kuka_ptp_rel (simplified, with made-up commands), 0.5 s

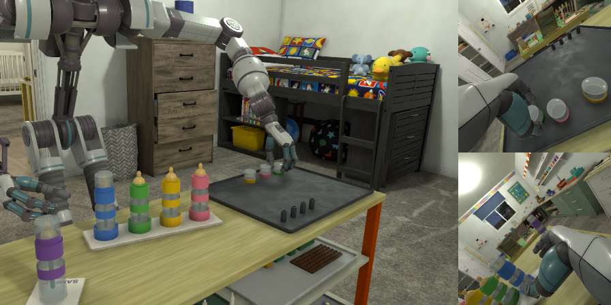R joints 26 77 -68 121 109 52 31, 495 -307 103, 65 72 -25, 74 -67 0, 73, tips 21 11 153, 30 105 155, 6 104 154. L joints 55 87 -73 109 34 -27 59, 543 537 39, 0 0 -100, -100 -2 0, 38, tips 22 -27 154, 29 -84 155, 6 -86 154. Torso joints 501. Base. Camera 1442 -705 509, -66 70 -27, 72 69 4

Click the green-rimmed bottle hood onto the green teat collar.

R: PTP_REL {A1 -0.02, A2 0.03, A3 -0.01, A4 0.00, A5 -0.05, A6 0.02, A7 0.07}
L: PTP_REL {A1 0.32, A2 0.64, A3 0.31, A4 0.74, A5 1.04, A6 -0.40, A7 -0.75}
L: GRIP(18.8)
L: SET_thumb({thumb_x 1.3, thumb_y -23.2, thumb_z -5.4})
L: SET_index({index_x 0.2, index_y 9.7, index_z -3.4})
L: SET_middle({middle_x -0.3, middle_y 9.2, middle_z -1.5})
